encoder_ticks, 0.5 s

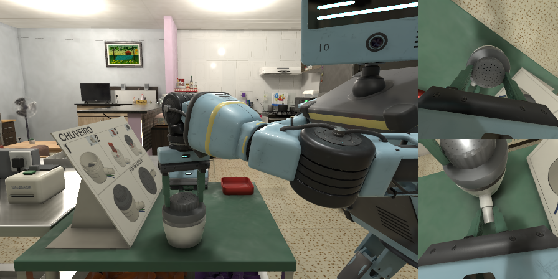R joints 101 38 -75 91 97 -61 -32, 576 -80 23, 11 62 -77, 98 -18 0, 22. L joints 117 2 -73 60 80 -104 155, 592 5 106, 1 0 -100, 99 14 1, 67. Torso joints 390. Base. Camera 636 539 341, -19 -97 -18, -98 19 0
3197,2475,1199,3089,3148,1358,1678,22,3383,2076,1215,2733,2961,864,3807,67,390,0,0,2048

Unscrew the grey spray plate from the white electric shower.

3197,2475,1199,3088,3150,1357,1672,0,3384,2074,1224,2733,2956,855,3890,57,390,0,0,2048
